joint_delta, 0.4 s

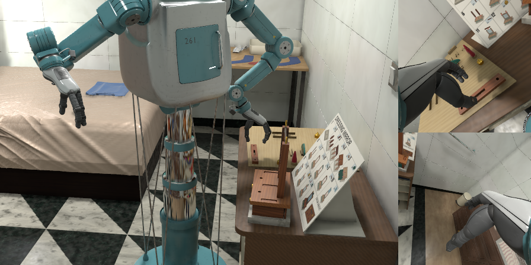R joints -43 33 72 123 76 -84 -21, 189 -540 396, 0 1 -100, 100 -1 0, 96, tips 15 -12 123, 21 106 124, 4 106 125. L joints 27 50 -117 111 -14 -89 153, 144 302 84, 0 0 -100, -73 -68 0, 53, tips 15 -13 125, 24 -81 125, 6 -80 126. Torso joints 552. Base. Camera 1310 -1065 832, -69 62 -38, 66 75 1

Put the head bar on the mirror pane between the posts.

R500500498499499501499500t500500500i500500500 L451470542427494529509499t500500500i500500500m500500500 B500500500
